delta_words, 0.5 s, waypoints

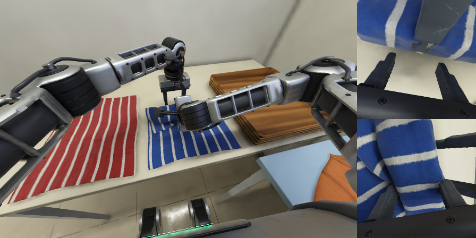R 3 347 342, -18 67 72, -16 -74 65, 59. L -17 345 407, 0 100 0, -97 0 -24, 65. Base. Head -9 49. Camera 389, 0 75 66, 100 0 0

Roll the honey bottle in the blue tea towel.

R right 0 tipaway 0 close 10 L right 1 down 1 near 4 B500500500
